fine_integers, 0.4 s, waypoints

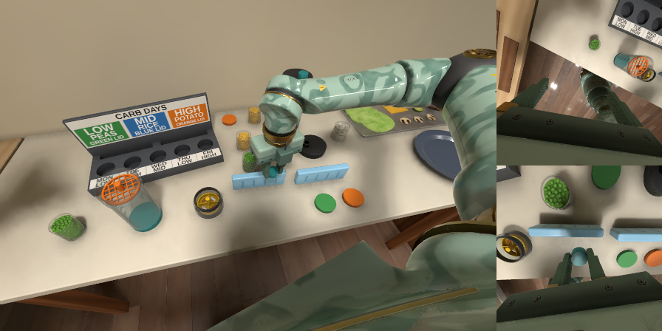R 389 -233 108, 0 0 -100, -6 -100 0, 28. L 419 342 355, 0 0 -100, 0 -100 0, 110. Base. Head -26 51. Camera 127 -33 530, 56 -28 -78, -44 -90 0
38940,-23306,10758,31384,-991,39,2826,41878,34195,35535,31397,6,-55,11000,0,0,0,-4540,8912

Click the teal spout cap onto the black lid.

44231,-34776,9959,30037,-8904,66,1828,41879,34193,35543,31405,6,-55,11000,-6,-11,-3,-4537,8912
